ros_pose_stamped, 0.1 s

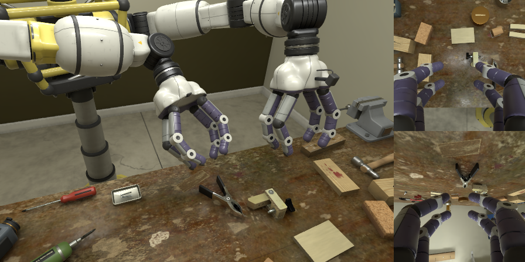R 839 125 1057, 77 0 -64, 0 100 0, 52, tips 29 -39 234, 29 39 234, -29 39 235, -29 -38 235. L 972 355 1094, 33 -10 -94, -28 -96 0, 89, tips 29 58 235, 29 -58 234, -29 -58 234, -29 58 235. Camera 1258 -235 1534, -64 50 -58, 59 81 4
right_pose: {position: {x: 0.8389, y: 0.1252, z: 1.0569}, orientation: {x: -0.001, y: 0.907, z: 0.000, w: 0.422}}
right_gripper: {position: 0.0520}
right_thumb: {thumb_x: 0.0294, thumb_y: -0.0390, thumb_z: 0.2344}
right_index: {index_x: 0.0295, index_y: 0.0385, index_z: 0.2341}
right_middle: {middle_x: -0.0295, middle_y: 0.0386, middle_z: 0.2347}
right_ring: {ring_x: -0.0295, ring_y: -0.0382, ring_z: 0.2346}
left_pose: {position: {x: 0.9718, y: 0.3547, z: 1.0938}, orientation: {x: 0.975, y: -0.139, z: 0.172, w: 0.025}}
left_gripper: {position: 0.0895}
left_thumb: {thumb_x: 0.0295, thumb_y: 0.0576, thumb_z: 0.2346}
left_index: {index_x: 0.0295, index_y: -0.0575, index_z: 0.2344}
left_middle: {middle_x: -0.0295, middle_y: -0.0579, middle_z: 0.2345}
left_ring: {ring_x: -0.0295, ring_y: 0.0576, ring_z: 0.2345}

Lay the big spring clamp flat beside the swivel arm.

finished: true
